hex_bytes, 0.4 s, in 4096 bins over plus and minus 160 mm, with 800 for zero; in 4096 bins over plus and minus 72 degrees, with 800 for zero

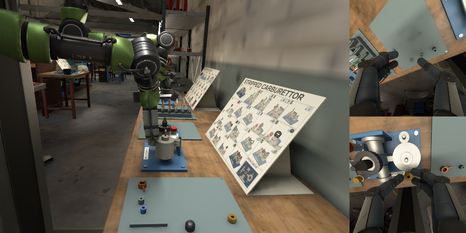R -54 231 584, 11 99 0, 6 0 -100, 14, tips 0 -17 145, 12 15 146, -12 14 146. L -50 186 878, 14 97 19, -56 24 -79, 40, tips 0 29 146, 12 -28 146, -12 -28 146. Base. Camera 331, 2 28 96, 100 -6 0

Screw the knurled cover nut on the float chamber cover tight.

7F680480B8067FC598F0C80083880C8007D380B8007F18028057FF802800800800AE7800800800800800800800800800800800800
